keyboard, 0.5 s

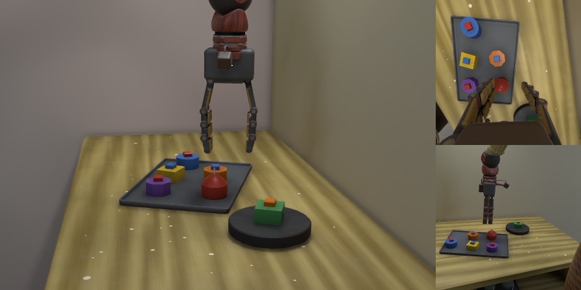R 22 260 1020, 0 100 0, 100 0 -9, 66. Camera 1228, 0 25 97, 100 0 0

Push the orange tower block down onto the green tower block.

> a20 f29 w60 q3
